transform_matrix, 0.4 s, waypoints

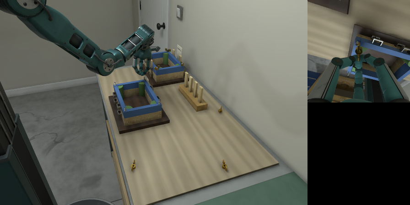R 478 343 170, -11 7 -99, -26 -96 -3, 0, tips 0 -8 152, 7 4 152, -3 2 150. Base. Camera 202 -697 709, 26 79 -56, 95 -32 -2
matrix: 0.959 -0.261 -0.113 0.478 -0.255 -0.965 0.066 0.343 -0.126 -0.034 -0.991 0.170; gripper: 0.000; thumb: 0.000 -0.008 0.152; index: 0.007 0.004 0.152; middle: -0.003 0.002 0.150
base: 0.000 0.000 0.000

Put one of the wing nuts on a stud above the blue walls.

matrix: 0.973 -0.179 -0.147 0.480 -0.175 -0.984 0.039 0.352 -0.152 -0.012 -0.988 0.155; gripper: 0.032; thumb: 0.001 0.018 0.135; index: -0.023 -0.017 0.124; middle: 0.020 -0.012 0.130
